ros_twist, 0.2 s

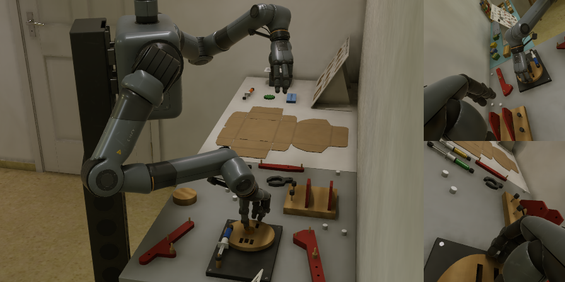R 312 -192 53, -1 1 -100, 70 71 1, 39, tips 17 17 123, 26 72 125, 6 72 124, -13 41 66. L 458 115 364, 0 0 -100, 4 100 0, 96, tips 17 13 122, 29 -106 123, 6 -107 125, -13 -40 67. Base. Camera 9 -1514 907, 13 90 -41, 99 -15 -1

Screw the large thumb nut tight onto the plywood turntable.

right_twist: {linear: {x: 0.047, y: -0.072, z: 0.001}, angular: {x: 0.00, y: 0.00, z: 0.00}}
right_gripper: {position: 0.049}
right_thumb: {thumb_x: 0.003, thumb_y: -0.005, thumb_z: 0.002}
right_index: {index_x: 0.000, index_y: 0.000, index_z: 0.000}
right_middle: {middle_x: 0.000, middle_y: 0.000, middle_z: 0.000}
right_ring: {ring_x: 0.000, ring_y: 0.000, ring_z: 0.000}
left_twist: {linear: {x: -0.014, y: 0.024, z: 0.005}, angular: {x: -0.02, y: -0.02, z: 0.00}}
left_gripper: {position: 0.096}
left_thumb: {thumb_x: 0.000, thumb_y: 0.000, thumb_z: 0.000}
left_index: {index_x: 0.000, index_y: 0.000, index_z: 0.000}
left_middle: {middle_x: 0.000, middle_y: 0.000, middle_z: 0.000}
left_ring: {ring_x: 0.000, ring_y: 0.000, ring_z: 0.000}
cmd_vel: {linear: {x: -0.002, y: 0.000}, angular: {z: 0.00}}
